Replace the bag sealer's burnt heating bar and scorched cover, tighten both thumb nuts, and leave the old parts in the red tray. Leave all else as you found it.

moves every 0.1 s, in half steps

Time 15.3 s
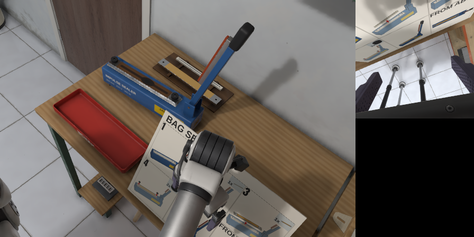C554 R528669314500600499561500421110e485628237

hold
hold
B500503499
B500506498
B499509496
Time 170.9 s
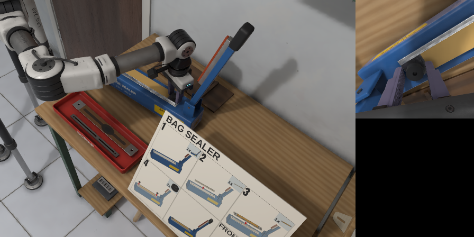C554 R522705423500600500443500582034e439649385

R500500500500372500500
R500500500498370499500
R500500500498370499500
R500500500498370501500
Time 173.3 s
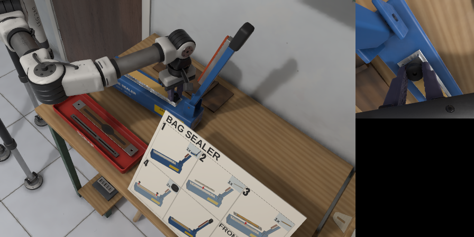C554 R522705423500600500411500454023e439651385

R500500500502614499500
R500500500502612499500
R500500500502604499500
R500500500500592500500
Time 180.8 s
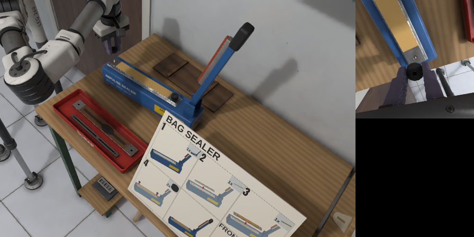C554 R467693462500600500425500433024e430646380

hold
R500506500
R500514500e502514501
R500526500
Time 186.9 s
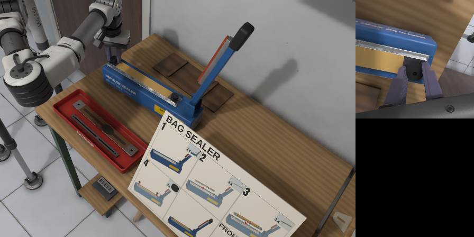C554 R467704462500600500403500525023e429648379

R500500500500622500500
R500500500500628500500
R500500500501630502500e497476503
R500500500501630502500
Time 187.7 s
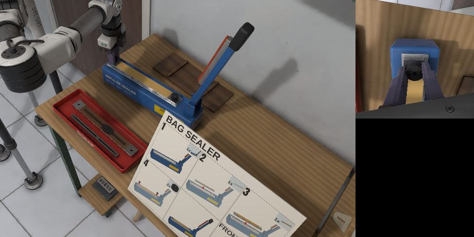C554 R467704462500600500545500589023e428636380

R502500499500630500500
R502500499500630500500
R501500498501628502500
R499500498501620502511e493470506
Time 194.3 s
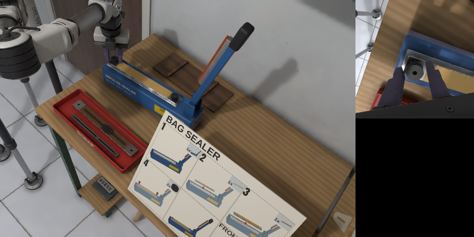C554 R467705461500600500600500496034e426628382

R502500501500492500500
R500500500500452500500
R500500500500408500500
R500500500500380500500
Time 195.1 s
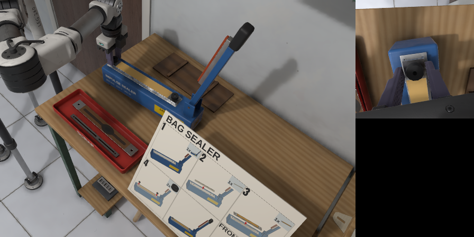C554 R467704462500600500542500591034e428637380

R500500500499374498500
R500500500500374500500
R500500500500374500500e506532498
R500500500500374500500
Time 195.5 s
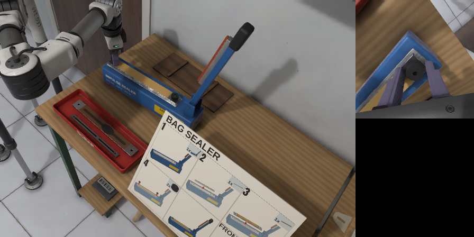C554 R467704462500600500457500590034e429643380

R500500500499374498500
R500500500499374498500
R498500501500374500500
R500500500500376500500
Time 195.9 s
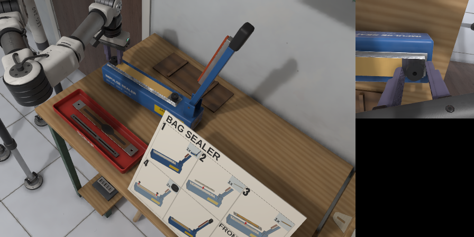C554 R467704462500600500403500525034e429648379

R500500500500376500500e504526499
R500500500499374498500
R500500500499374498500
R500500500500374500500
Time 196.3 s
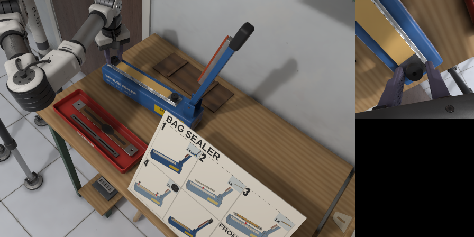C554 R467704462501600500419500442034e430652379

R500500500500374500500
R500500500500374500500e505522503
R500500500499374498500
R500502500499374498500
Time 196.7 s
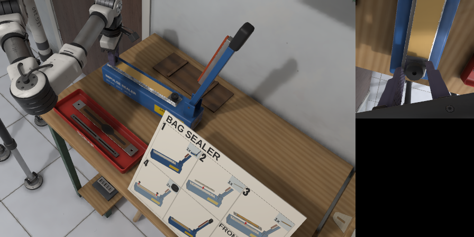C554 R467704462500600500481500402034e430656379

R500502500500382500466
R500500500498424501500
R500500500498468501500
R500500500
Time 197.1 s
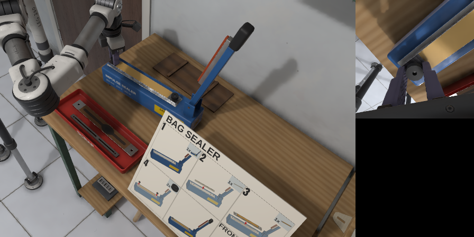C554 R467704462500600500547500411025e431658379

R500500500500500500500
hold
R500500500500508500500e500504500
R500500500500548500500e500504500
R500500500500594500500
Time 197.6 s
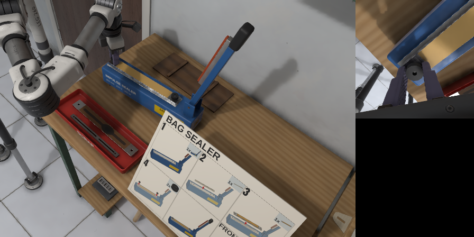C554 R467704462500600500536500407024e431658380

R500500500500620500500
R500500500500626500500
R500500500500626500500
R500500500501626502500
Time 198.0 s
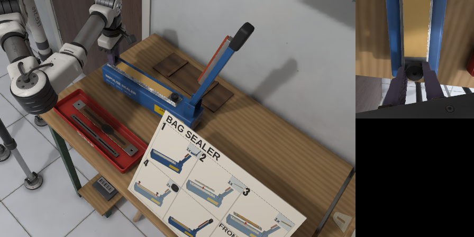C554 R467704462500600500454500411024e430655379

R500500500501626502500
R500500500501626502500
R500500500500626500500e495482497
R499500498500626500500
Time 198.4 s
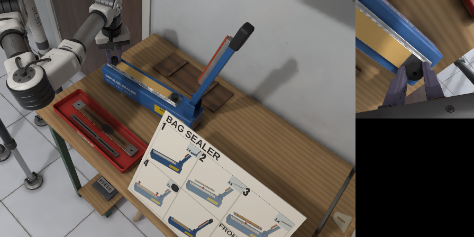C554 R467704462500600500402500478024e430650379

R499500498501626502500
R500500500501626502500
R500500500501626502500e498482501
R500500500501626502500
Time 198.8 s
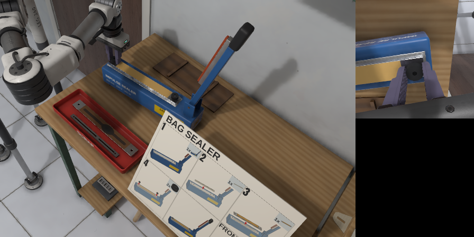C554 R467705462500600500421501561024e429646379

R499500498501626502500
R499500498502626501500
R499500498502626501500
R500500500502626501500
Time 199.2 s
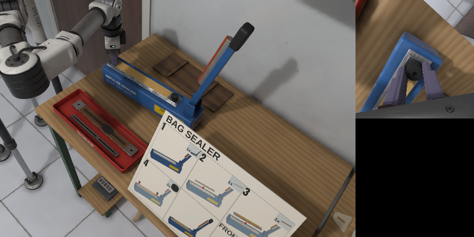C554 R467705462500600500485500599024e428640380

R500500500501626502500e497474503
R500500500502626501500
R500500500502626499500
R500500500500626500500
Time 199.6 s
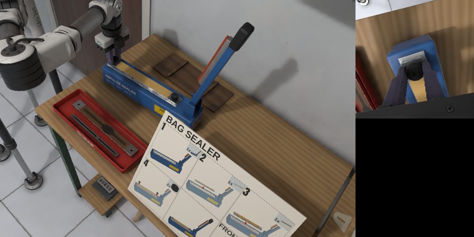C554 R467705462500600500574500567024e427634381

R500500500500626500500e495472505
R500500500500618500510
R500500500500578500500
hold
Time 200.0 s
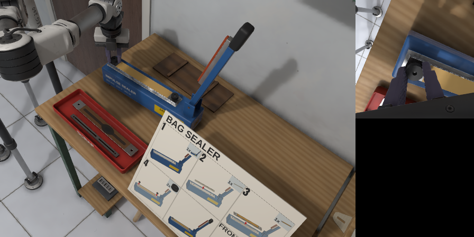C554 R467705462500600500600500498029e427629382

hold
hold
hold
R500500500500452500500
R500500500500404500500
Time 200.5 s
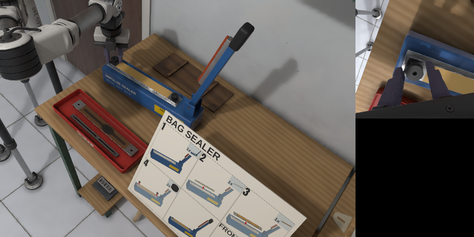C554 R467705462500600500600500498034e427629382

R500500500500376500500
R500500500500374500500e506538492
R500500500500374500500
R500500500500374500500
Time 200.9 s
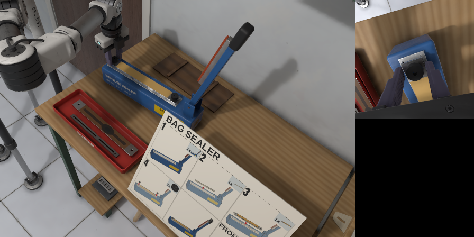C554 R467705462500600500560500580034e428636380

R500500500499374498500
R500500500499374498500
R500500500500374500500
R500500500500374500500e505534497
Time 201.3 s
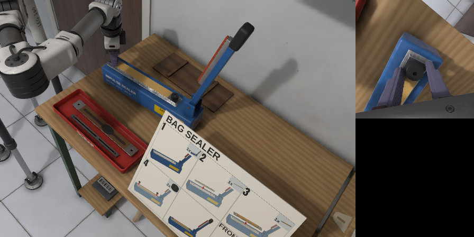C554 R467705462500600500477500597034e429641380

R500500500500374500500
R500500500499374498500
R500500500499374498500
R500500500500374500500
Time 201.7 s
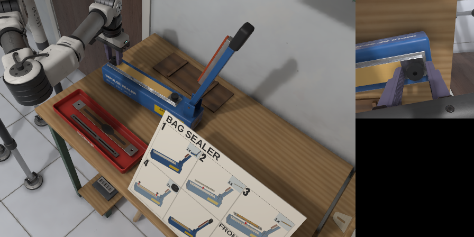C554 R467704462500600500411500545034e429647379

R500500500500376500500
R500500500500376500500
R500502500500374500500e504530499
R500502500500374500500
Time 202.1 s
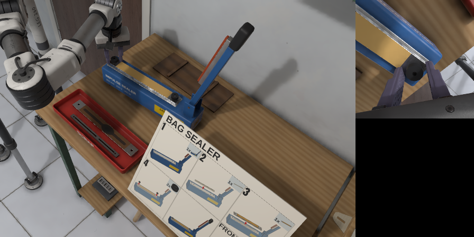C554 R467705461500600500408500461034e430652379

R500500500500374500500
R500498500499374498500
R500500500499374498500
R500502500500374500500
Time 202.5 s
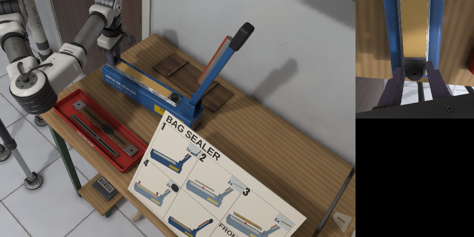C554 R467705462500600500471500404034e430656379

R500500500500374500500
R500500500500382500465e505522505
R500500500500424500500
R500500500500468500500
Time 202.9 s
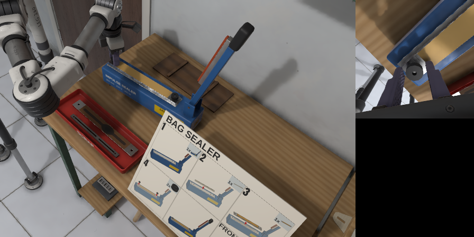C554 R467705462500600500544500410034e431659379

hold
hold
hold
R500500500499508498500
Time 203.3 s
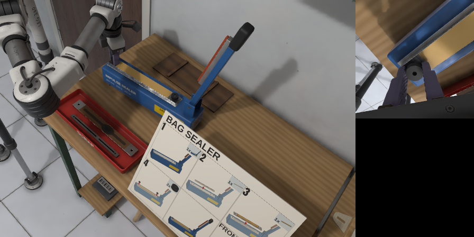C554 R467705462500600500546501411024e431659379

R500500500500548500500
R500500500498594501500
R500500500498620501500
R500500500500626500500
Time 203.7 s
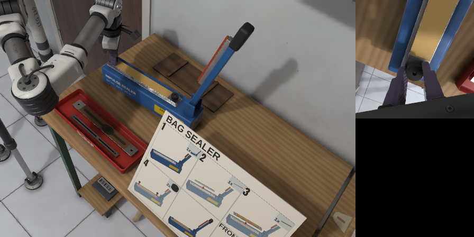C554 R467705462500600500485500401024e431657379

R500500500500626500500
R500500500500626500500e498486499
R500500500501626502500
R500500500501626502500
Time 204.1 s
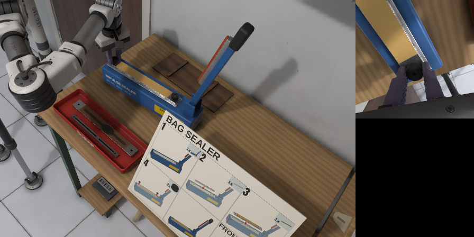C554 R467705462500600500415500448024e430653379

R500500500501626502500
R500500500500626500500
R500500500500626500500e499478502
R500500500501626502500
